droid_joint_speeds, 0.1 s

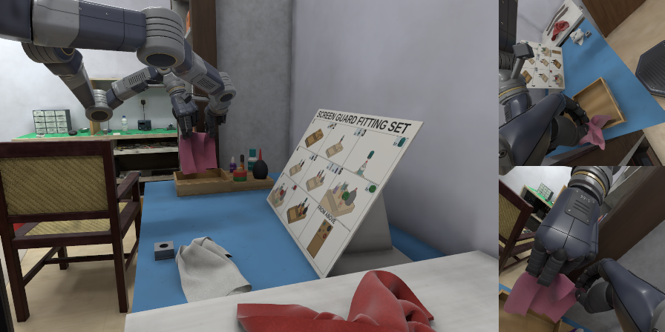R joints -16 83 -109 35 -22 37 106, 535 269 168, 2 34 -94, 4 94 35, 0, tips 16 44 122, 24 56 124, 6 55 124, -10 43 56, -22 42 51. L joints 68 54 -69 101 74 -90 -59, 447 271 170, 15 21 -97, -23 96 17, 0, tips 16 -44 122, 23 -56 125, 7 -54 124, -10 -43 56, -22 -42 51. Torso joints 625. Base. Camera 363 -831 310, 27 94 -23, 96 -27 0

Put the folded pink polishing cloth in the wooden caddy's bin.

[0.13, -0.18, 0.05, 0.07, -0.01, -0.06, -0.20, 1.00, 0.000, 0.000, 0.000, 0.000, 0.000, 0.000, 0.000, 0.000, 0.000, 0.000, 0.000, 0.000, 0.000, 0.000, 0.000, 0.04, -0.24, -0.20, 0.06, -0.24, 0.14, -0.01, 1.00, 0.000, 0.000, 0.000, 0.000, 0.000, 0.000, 0.000, 0.000, 0.000, 0.000, 0.000, 0.000, 0.000, 0.000, 0.000, -0.001, 0.000, 0.000, 0.00]
